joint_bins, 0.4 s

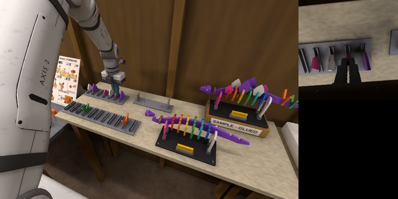R joints -21 47 88 0 45 21, 628 219 36, 0 0 -100, 0 -100 0, 4. Torso joints 505. Base. Camera 109 -178 471, 74 29 -61, 37 -93 1

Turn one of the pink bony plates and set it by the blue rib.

128 122 128 128 134 128 0 128 128 128 128
